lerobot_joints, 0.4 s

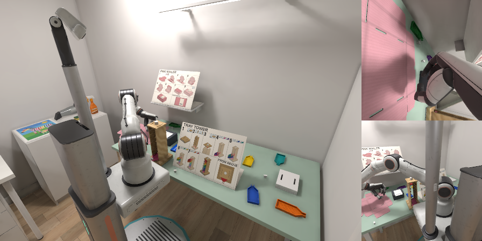R joints -57 59 62 -75 105 48, 509 417 860, -23 -51 -83, 92 -40 -1, 12, tips 25 43 154, 25 91 157, 9 62 105, -14 57 93, -30 55 85. Torso joints 527. Base. Camera -291 -649 1561, 66 62 -42, 66 -75 -5
{"j1.pos": -57.1, "j2.pos": 58.6, "j3.pos": 62.4, "j4.pos": -74.9, "j5.pos": 105.4, "j6.pos": 48.4, "grip.pos": 9, "thumb_x.pos": 24.6, "thumb_y.pos": 42.6, "thumb_z.pos": 154.5, "index_x.pos": 24.8, "index_y.pos": 90.9, "index_z.pos": 156.7, "middle_x.pos": 8.7, "middle_y.pos": 61.6, "middle_z.pos": 105.0, "ring_x.pos": -13.9, "ring_y.pos": 57.2, "ring_z.pos": 93.3, "little_x.pos": -30.1, "little_y.pos": 55.5, "little_z.pos": 84.5, "t1.pos": 527.2, "forward.pos": 0.0, "left.pos": 0.0, "turn_left.pos": 0.0}

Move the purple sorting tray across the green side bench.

{"j1.pos": -54.2, "j2.pos": 64.5, "j3.pos": 55.5, "j4.pos": -83.9, "j5.pos": 101.1, "j6.pos": 34.0, "grip.pos": 9, "thumb_x.pos": 24.5, "thumb_y.pos": 42.7, "thumb_z.pos": 154.4, "index_x.pos": 24.7, "index_y.pos": 90.6, "index_z.pos": 156.6, "middle_x.pos": 8.7, "middle_y.pos": 61.8, "middle_z.pos": 105.3, "ring_x.pos": -14.0, "ring_y.pos": 57.2, "ring_z.pos": 93.5, "little_x.pos": -30.2, "little_y.pos": 55.5, "little_z.pos": 83.7, "t1.pos": 527.2, "forward.pos": 0.0, "left.pos": -0.1, "turn_left.pos": 0.0}
